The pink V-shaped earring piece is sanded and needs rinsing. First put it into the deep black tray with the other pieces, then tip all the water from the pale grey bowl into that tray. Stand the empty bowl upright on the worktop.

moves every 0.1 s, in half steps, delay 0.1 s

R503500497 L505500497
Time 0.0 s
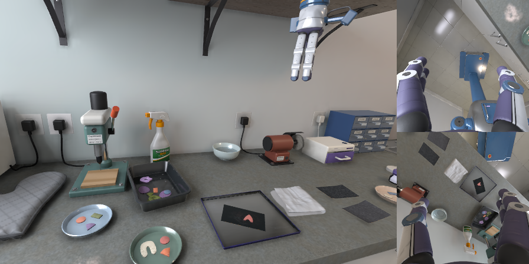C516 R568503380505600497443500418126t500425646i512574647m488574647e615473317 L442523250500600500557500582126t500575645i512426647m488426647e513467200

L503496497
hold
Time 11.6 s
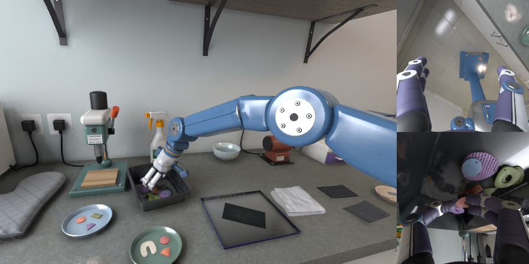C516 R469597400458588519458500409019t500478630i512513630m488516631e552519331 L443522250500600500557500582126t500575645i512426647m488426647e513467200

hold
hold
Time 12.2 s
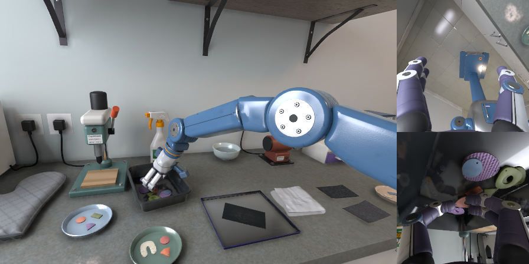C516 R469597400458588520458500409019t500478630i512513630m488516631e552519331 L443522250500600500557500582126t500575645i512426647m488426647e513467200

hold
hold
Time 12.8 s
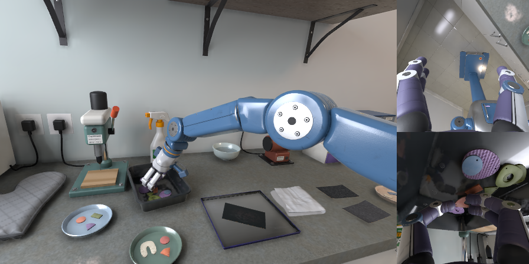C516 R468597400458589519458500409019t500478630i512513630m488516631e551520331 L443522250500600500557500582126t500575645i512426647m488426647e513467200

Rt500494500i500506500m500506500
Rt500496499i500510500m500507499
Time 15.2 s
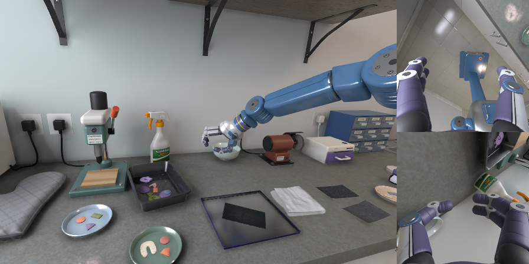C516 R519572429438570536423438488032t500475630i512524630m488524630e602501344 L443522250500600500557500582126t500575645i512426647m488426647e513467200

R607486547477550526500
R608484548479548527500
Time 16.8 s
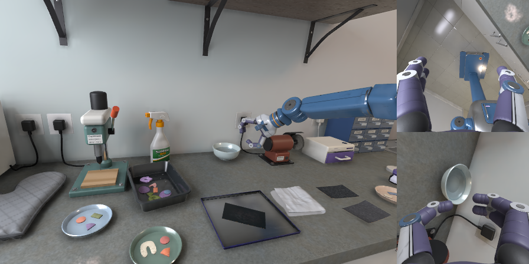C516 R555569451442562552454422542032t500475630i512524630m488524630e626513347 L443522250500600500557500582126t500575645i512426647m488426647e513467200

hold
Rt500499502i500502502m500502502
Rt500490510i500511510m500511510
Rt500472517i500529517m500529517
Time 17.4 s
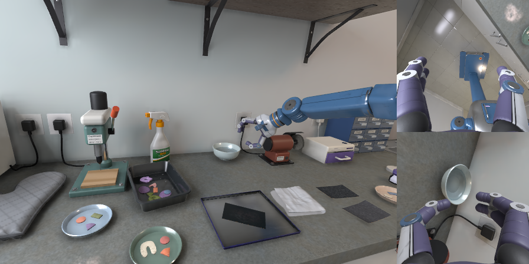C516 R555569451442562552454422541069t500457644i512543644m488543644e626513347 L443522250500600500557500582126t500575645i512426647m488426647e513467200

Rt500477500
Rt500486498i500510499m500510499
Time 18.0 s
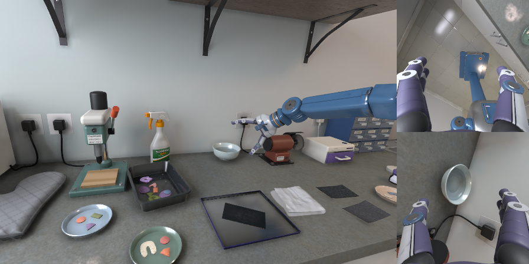C516 R554569451442562552454422541126t500427646i512572647m488572647e626513347 L443522250500600500557500582126t500575645i512426647m488426647e513467200

R505526491t500511499
R504528493t500508499i500491499m500491499
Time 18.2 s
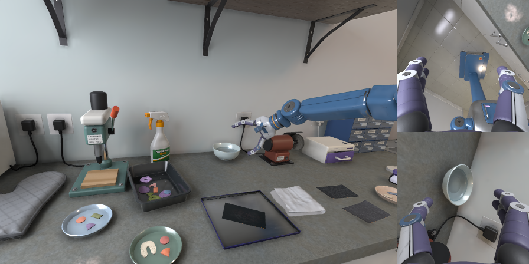C516 R554572452442562552454422541109t500436646i512562647m488562647e625514347 L443522250500600500557500582126t500575645i512426647m488426647e513467200

R505526491502502501500t500507499i500490499m500490499
R505520491t500506500i500489500m500489500
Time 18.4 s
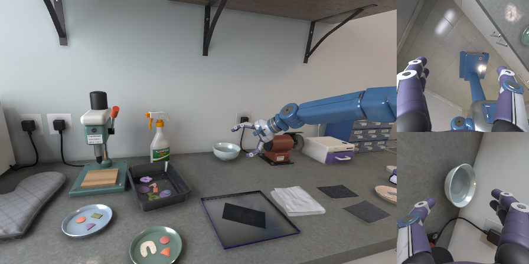C516 R553576452442562553454421541099t500441646i512557647m488557647e623515348 L442522250500600500557500582126t500575645i512426647m488426647e513467200

R508518490t500506500i500488500m500488500
R505516491t500507500i500488500m500488500
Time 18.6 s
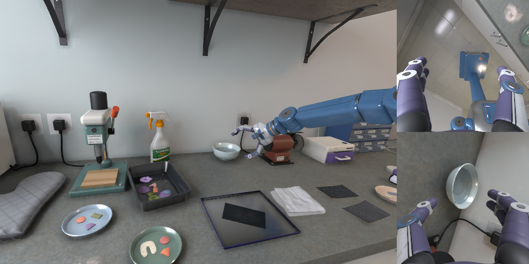C516 R553578453442561553454421541089t500444646i512550647m488550647e621516349 L443522250500600500557500582126t500575645i512426647m488426647e513467200

R505518491t500507500i500488500m500488500
R504518493t500508500i500488500m500488500
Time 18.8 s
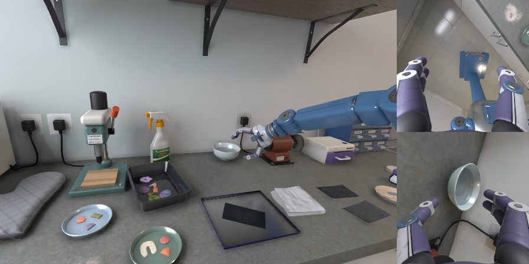C516 R552581453442561553454421541078t500448646i512543647m488543647e620516349 L443522250500600500557500582126t500575645i512426647m488426647e513467200

R506518494t500508500i500488500m500488500
R506516494t500509500i500488500m500488500
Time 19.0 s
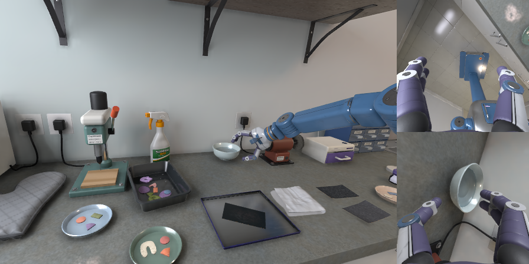C516 R552583454442561553454421541069t500452646i512538647m488538647e619517350 L443522250500600500557500582126t500575645i512426647m488426647e513467200

R506516494500502500500t500509500i500488500m500488500
R506516496t500511500i500488500m500488500
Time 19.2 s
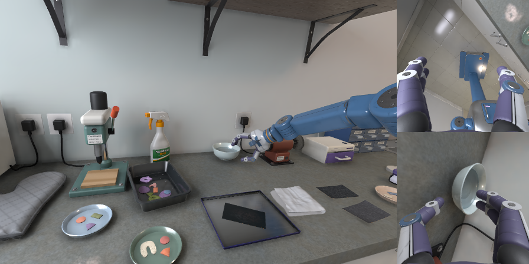C516 R552586454442561553455421541054t500458646i512529647m488529647e616518350 L443522250500600500557500582126t500575645i512426647m488426647e513467200

R506518496t500512500i500495500m500495500
R506516496t500512500i500495500m500495500
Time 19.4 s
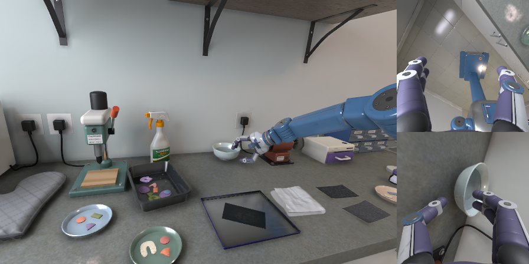C516 R551588454442561553455421541041t500465646i512523647m488523647e614519351 L443522250500600500557500582126t500575645i512426647m488426647e513467200

R506512496t500512500i500497500m500497500
Rt500503499i500497499m500497499
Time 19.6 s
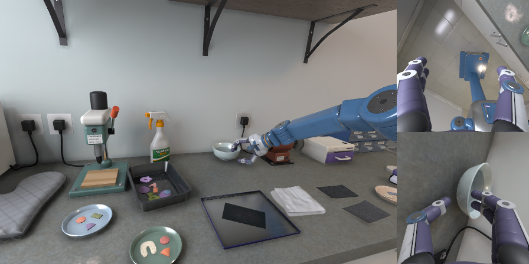C516 R551591455442561553455421541033t500472646i512522647m488522647e613520351 L443522250500600500557500582126t500575645i512426647m488426647e513467200

Rt500512496i500488497m500488497
Rt500503500i500498500m500498500
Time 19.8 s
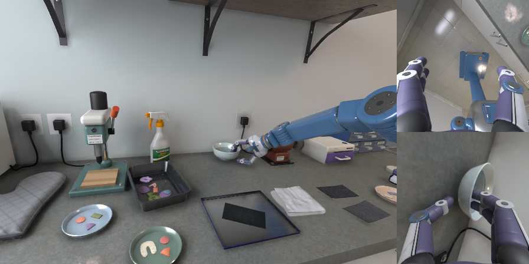C516 R550591455442561553455421541029t500474645i512520646m488520646e612520352 L443522250500600500557500582126t500575645i512426647m488426647e513467200

Rt500513496i500492497m500492497
Rt500499502i500505501m500505501
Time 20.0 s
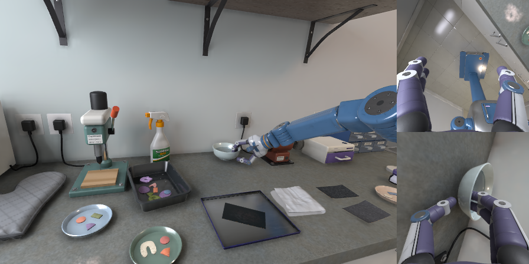C516 R550591455442561553455421541018t500480644i512516645m488516645e612520352 L443522250500600500557500582126t500575645i512426647m488426647e513467200

hold
R512494495
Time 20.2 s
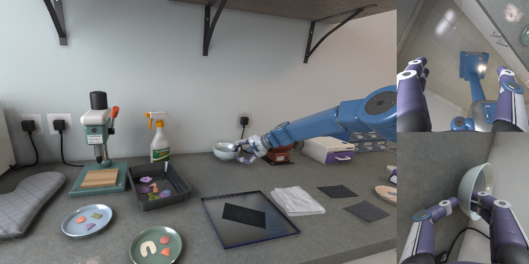C516 R550591455442561553455421541020t500481645i512518646m488517645e612520352 L443522250500600500557500582126t500575645i512426647m488426647e513467200

Rt500498501
hold
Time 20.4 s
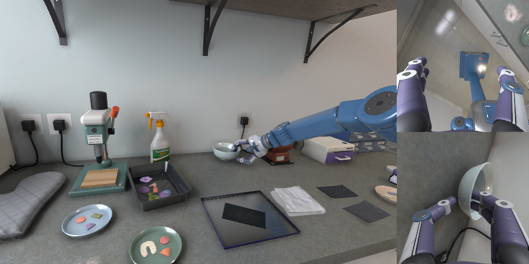C516 R551591455442561553455421541024t500479645i512520646m488520646e612521352 L443522250500600500557500582126t500575645i512426647m488426647e513467200

hold
Rt500505500i500496500m500496500
hold
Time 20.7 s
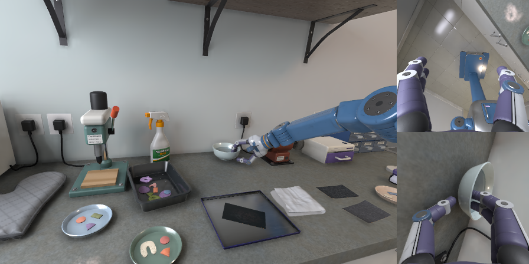C516 R551591455442561553455421541024t500479645i512520646m488520646e612521352 L443522250500600500557500582126t500575645i512426647m488426647e513467200

Rt500505500
Rt500505500i500496500m500496500
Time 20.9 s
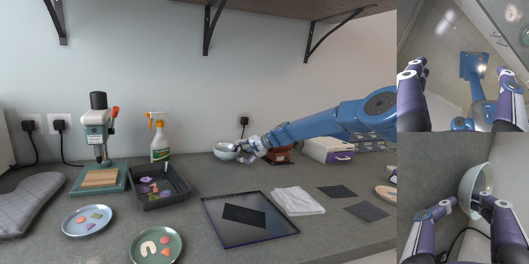C516 R551591455442561553455421541017t500483645i512517646m488517646e612521352 L443522250500600500557500582126t500575645i512426647m488426647e513467200

Rt500505500i500496500m500496500
Rt500505500
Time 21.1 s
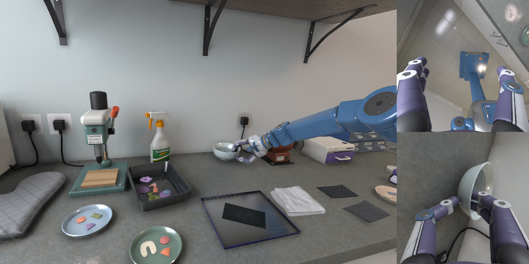C516 R551591455442561553455421541013t500485645i512515646m488515646e612521352 L443522250500600500557500582126t500575645i512426647m488426647e513467200

Rt500505500i500496500m500496500
Rt500505500i500496500m500496500
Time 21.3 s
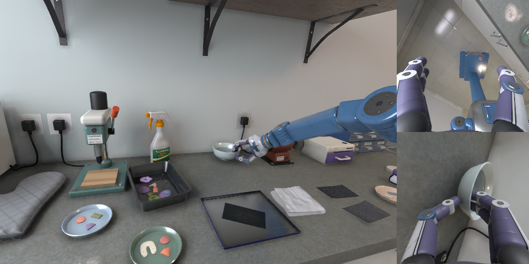C516 R551591455442561553455421541009t500488646i512513646m488513646e612521352 L443522250500600500557500582126t500575645i512426647m488426647e513467200

Rt500499500
Rt500505498i500497499m500498499
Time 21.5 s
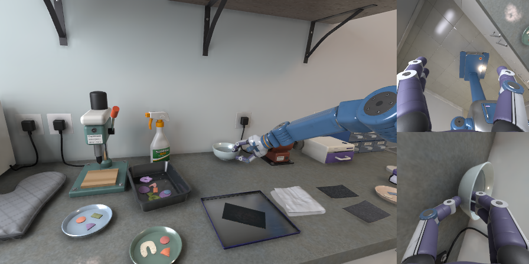C516 R551591455442561553455421541006t500489646i512512647m488512646e612521352 L443522250500600500557500582126t500575645i512426647m488426647e513467200

Rt500517491i500488495m500488495
Rt500528483i500480490m500480490
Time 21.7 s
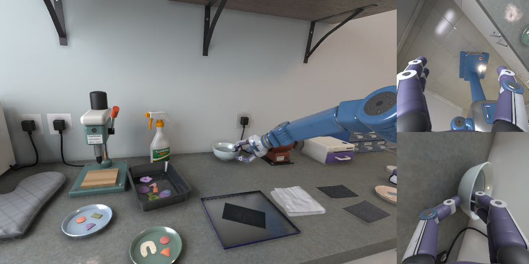C516 R551591455442561553455421541005t500489646i512512647m488511646e612521352 L443522250500600500557500582126t500575645i512426647m488426647e513467200

R511490493t500531479i500476487m500477487
R509480492t500529481m500477488
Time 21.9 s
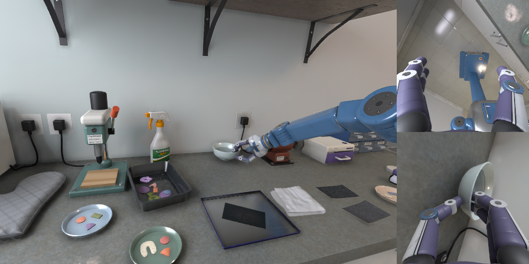C516 R551591455442561553455421541001t500492644i512510646m488510646e612521352 L443522250500600500557500582126t500575645i512426647m488426647e513467200

R508468488t500528482
R504456482
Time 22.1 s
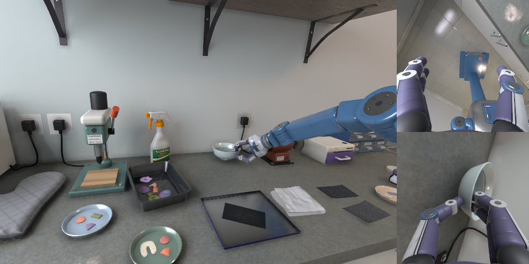C516 R550590455442562553454421541000t500493644i512510646m488510646e613519351 L442522250500600500557500582126t500575645i512426647m488426647e513467200

R495450471m500477488
R481446454
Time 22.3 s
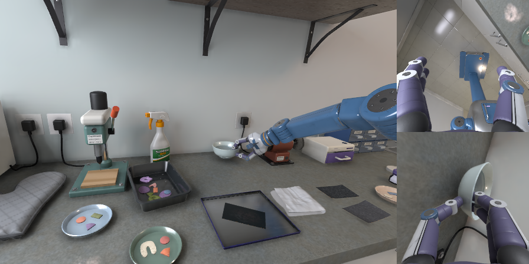C516 R550587455442562553454421541000t500493644i512510646m488510646e614518351 L442522250500600500557500582126t500575645i512426647m488426647e513467200

R471450440
R464456429500500500500
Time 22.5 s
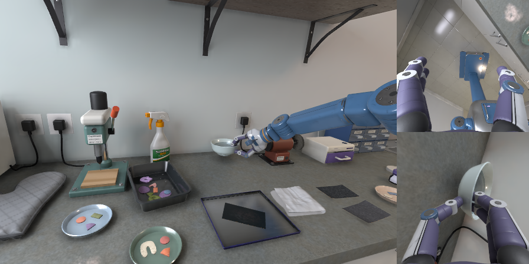C516 R546582450442561553455421541000t500493644i512510646m488510646e618514349 L443522250500600500557500582126t500575645i512426647m488426647e513467200

R462464424499496502500
R460470422499494502500
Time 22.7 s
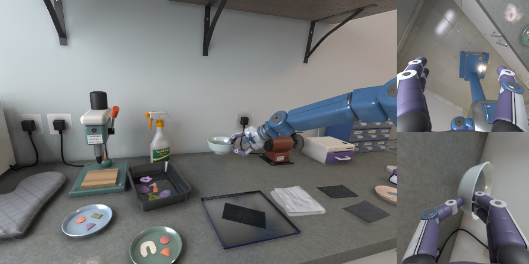C516 R541579445442562553454421541000t500493644i512510646m488510646e619511347 L443522250500600500557500582126t500575645i512426647m488426647e513467200

R464478423499490502500
R464482423497486501500
